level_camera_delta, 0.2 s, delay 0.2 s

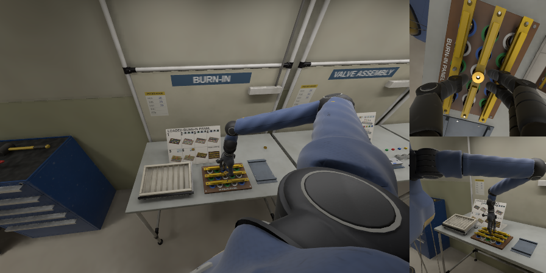R 147 806 582, 0 100 0, -34 0 94, 37, tips 0 -31 176, 15 29 178, -15 29 178. Base. Camera 888, 0 64 77, 100 0 0

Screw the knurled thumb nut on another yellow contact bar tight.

R501500501500412500499t500500501i500500500m500500500
